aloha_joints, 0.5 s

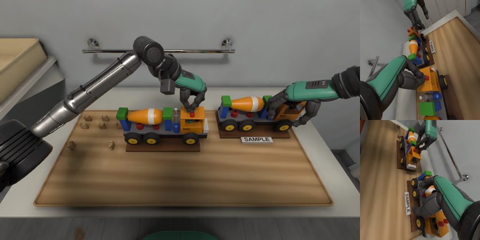R joints 60 88 -57 113 109 -56 -39, 437 -303 938, 1 -1 -100, 54 84 0, 50, tips 15 14 124, 23 79 125, 6 80 126, -10 40 66, -21 39 60. L joints 63 24 -55 97 70 -74 -17, 489 -37 928, 1 -1 -100, -27 96 -1, 0, tips 13 -39 125, 22 -45 124, 6 -50 124, -10 -41 60, -21 -40 54. Torso joints 245. Base. Head 0 43. Camera 133 0 1293, 64 0 -77, 0 -100 0
[1.094, 0.421, -0.954, 1.687, 1.220, -1.293, -0.291, 0.00, 0.013, -0.039, 0.125, 0.022, -0.045, 0.124, 0.006, -0.050, 0.124, -0.010, -0.041, 0.060, -0.021, -0.040, 0.054, 1.051, 1.528, -1.003, 1.979, 1.900, -0.974, -0.686, 0.52, 0.015, 0.014, 0.124, 0.023, 0.079, 0.125, 0.006, 0.080, 0.126, -0.010, 0.040, 0.066, -0.021, 0.039, 0.060, 0.245, 0.000, 0.000, 0.000, 0.001, 0.751]

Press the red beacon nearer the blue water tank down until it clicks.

[1.109, 0.423, -0.950, 1.694, 1.228, -1.322, -0.279, 0.00, 0.014, -0.043, 0.122, 0.024, -0.049, 0.125, 0.006, -0.050, 0.124, -0.010, -0.041, 0.060, -0.020, -0.039, 0.055, 1.054, 1.529, -1.001, 1.981, 1.900, -0.976, -0.684, 0.52, 0.015, 0.014, 0.124, 0.023, 0.079, 0.125, 0.006, 0.080, 0.126, -0.010, 0.040, 0.066, -0.021, 0.039, 0.060, 0.244, 0.000, 0.000, 0.000, 0.002, 0.751]
